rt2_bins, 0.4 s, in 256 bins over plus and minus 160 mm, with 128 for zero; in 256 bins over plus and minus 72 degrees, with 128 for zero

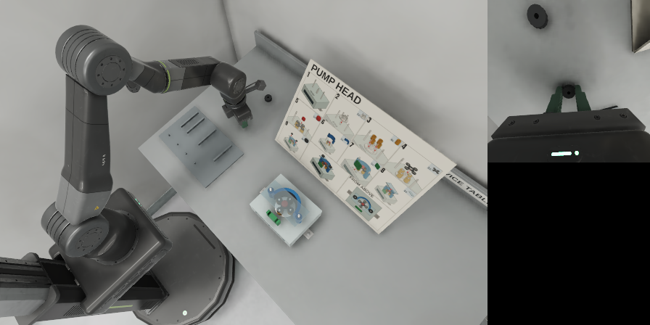R 610 9 17, 0 0 -100, -26 -97 0, 24. Camera 347 -483 941, 16 37 -91, 72 -68 -15

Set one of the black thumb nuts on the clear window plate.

0 126 122 144 128 128 131 255
